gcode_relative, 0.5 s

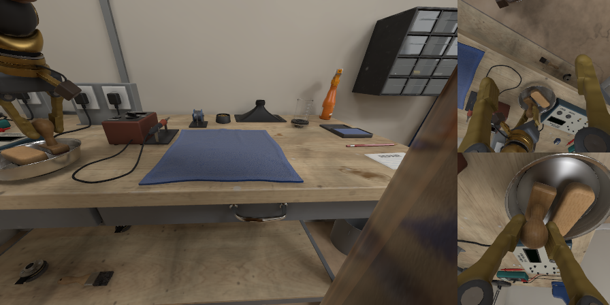R 668 -33 84, 32 12 -94, -35 93 0, 23. L 429 41 237, 0 0 -100, 0 100 0, 100. Camera 151 -68 193, 60 -66 -45, -74 -67 1

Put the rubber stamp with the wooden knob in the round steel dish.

T1 G91 G1 X0.2 Y0.2 Z-7.4 A-0.1 B-0.5 C0.0 S45.1
